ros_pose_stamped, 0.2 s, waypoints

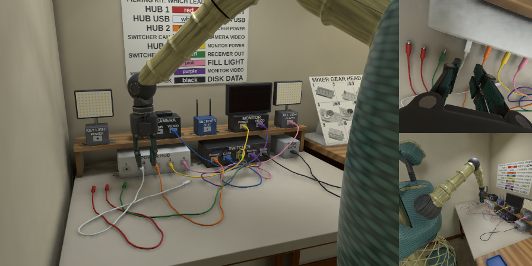R 864 -40 86, 1 0 -100, -41 -91 0, 31. Base. Camera 21 451 431, 73 -63 -26, -65 -76 -1
pose: {position: {x: 0.8641, y: -0.0403, z: 0.0857}, orientation: {x: -0.978, y: 0.209, z: -0.003, w: 0.001}}
gripper: {position: 0.0311}
base: {forward: 0.0000, left: 0.0000, turn_left: 0.000}

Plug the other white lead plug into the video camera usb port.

pose: {position: {x: 0.8307, y: -0.0442, z: 0.0938}, orientation: {x: -0.964, y: 0.265, z: 0.000, w: 0.001}}
base: {forward: 0.0001, left: 0.0000, turn_left: 0.000}
